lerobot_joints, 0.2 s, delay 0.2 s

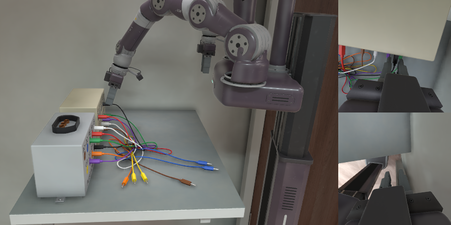R joints 44 1 20 148 12 11 -73, 199 -311 233, 4 2 -100, 30 -96 -1, 25. L joints -30 63 4 71 -25 32 66, 565 -51 131, 29 8 -95, 27 -96 0, 20. Torso joints 857. Base. Camera 131 1083 524, 15 -93 -34, -98 -17 4
{"right_j1.pos": 44.2, "right_j2.pos": 1.1, "right_j3.pos": 19.7, "right_j4.pos": 147.8, "right_j5.pos": 12.2, "right_j6.pos": 10.6, "right_j7.pos": -73.3, "right_grip.pos": 26, "left_j1.pos": -30.4, "left_j2.pos": 62.7, "left_j3.pos": 4.1, "left_j4.pos": 71.3, "left_j5.pos": -24.7, "left_j6.pos": 31.6, "left_j7.pos": 66.0, "left_grip.pos": 21, "t1.pos": 857.1, "forward.pos": 0.0, "left.pos": 0.0, "turn_left.pos": 0.0}

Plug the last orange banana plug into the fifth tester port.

{"right_j1.pos": 44.1, "right_j2.pos": 1.0, "right_j3.pos": 19.7, "right_j4.pos": 147.9, "right_j5.pos": 12.2, "right_j6.pos": 10.6, "right_j7.pos": -73.2, "right_grip.pos": 26, "left_j1.pos": -29.1, "left_j2.pos": 48.0, "left_j3.pos": 11.8, "left_j4.pos": 87.3, "left_j5.pos": -35.5, "left_j6.pos": 25.5, "left_j7.pos": 82.8, "left_grip.pos": 21, "t1.pos": 857.1, "forward.pos": 0.0, "left.pos": 0.0, "turn_left.pos": 0.0}
